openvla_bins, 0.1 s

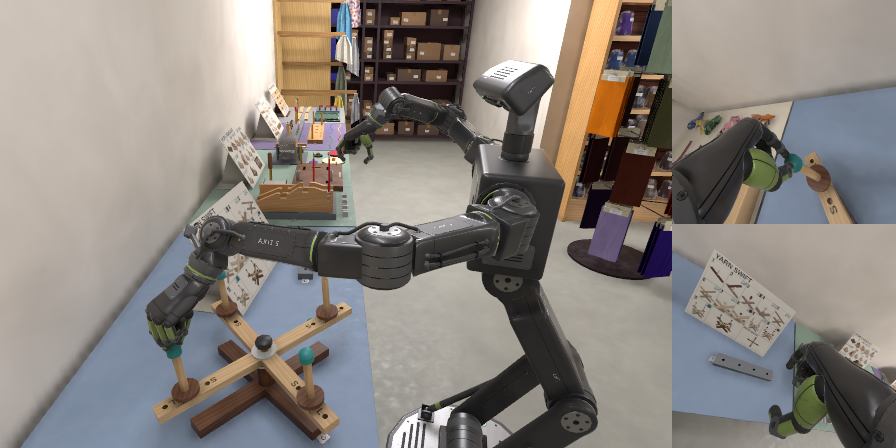R 60 -202 1394, -3 91 41, -97 -13 22, 39, tips 15 10 115, 15 84 115, 6 43 74, -10 41 66, -21 39 60. L -303 218 802, -5 91 41, 76 -23 60, 0, tips 15 -38 123, 15 -61 126, 6 -44 66, -10 -42 59, -22 -40 54. Base. Camera 772, 1 -91 -42

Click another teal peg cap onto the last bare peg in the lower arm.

127 128 128 128 128 128 104 128 128 128 128 128 128 128 128 128 128 128 128 128 128 128 128 123 126 128 128 128 0 128 128 128 128 128 128 128 128 128 128 128 128 128 128 128 128 128 128
